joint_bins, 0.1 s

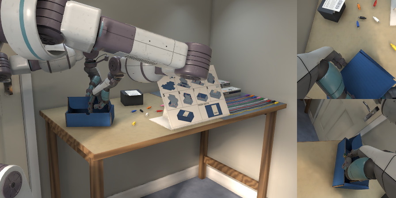R joints 73 58 -80 116 72 -48 -31, 579 -150 94, 22 -11 -97, 13 99 -8, 0, tips 45 96 117, 40 136 150, 7 50 80. L joints 71 18 -64 85 56 -100 57, 661 -43 115, -58 0 -81, -81 -1 58, 107, tips 22 8 153, 29 -118 155, 6 -120 155. Torso joints 540. Base. Camera -807 -721 557, 93 24 -26, 25 -97 1

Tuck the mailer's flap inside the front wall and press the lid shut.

128 129 128 130 127 128 129 0 128 128 128 128 128 128 128 128 128 126 131 126 135 121 132 130 198 127 127 128 128 128 128 128 128 128 128 128 128 128
